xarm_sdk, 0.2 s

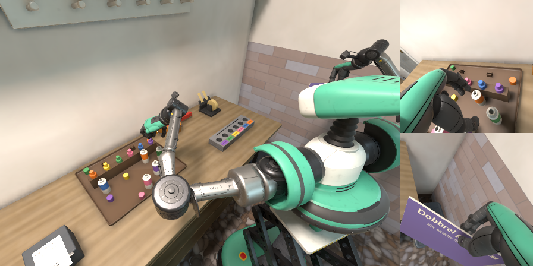R 395 -394 342, 0 0 -100, 94 -33 0, 0, tips 16 39 124, 24 52 126, 7 53 125, -10 43 56, -22 42 51. L 480 506 191, 22 -1 -98, -34 -94 -7, 50, tips 15 -14 124, 24 -79 126, 6 -80 125, -10 -41 66, -22 -39 60. Base. Camera -177 538 717, 72 -27 -63, -34 -94 2
right.set_servo_cartesian([395.0, -394.2, 342.4, 179.9, 0.1, 70.4])
right.set_gripper_position(0)
right.move_thumb(16.3, 39.3, 124.2)
right.move_index(24.4, 52.1, 125.8)
right.move_middle(6.6, 52.5, 125.1)
right.move_ring(-10.1, 43.1, 55.9)
right.move_little(-21.8, 41.6, 50.8)
left.set_servo_cartesian([480.2, 506.4, 190.6, -176.2, -12.0, -20.5])
left.set_gripper_position(444)
left.move_thumb(15.1, -14.4, 124.4)
left.move_index(23.8, -79.3, 125.6)
left.move_middle(6.1, -79.8, 125.4)
left.move_ring(-9.9, -40.6, 65.8)
left.move_little(-21.5, -39.0, 59.9)
base.move(0.0, 0.0, 0.0)

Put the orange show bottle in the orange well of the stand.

right.set_servo_cartesian([394.9, -394.2, 342.6, 179.9, 0.1, 70.4])
right.move_thumb(20.2, 59.4, 116.2)
right.move_index(20.9, 41.0, 121.3)
right.move_middle(5.5, 43.6, 120.3)
right.move_ring(-10.4, 42.5, 56.2)
right.move_little(-21.5, 41.6, 50.8)
left.set_servo_cartesian([490.8, 529.8, 174.6, -176.4, -13.9, -11.7])
left.set_gripper_position(442)
left.move_thumb(15.2, -14.2, 124.3)
left.move_index(23.7, -79.5, 125.6)
left.move_middle(6.0, -79.6, 125.3)
left.move_ring(-9.9, -40.7, 65.3)
left.move_little(-21.1, -38.9, 59.8)
base.move(0.0, -0.2, 0.0)
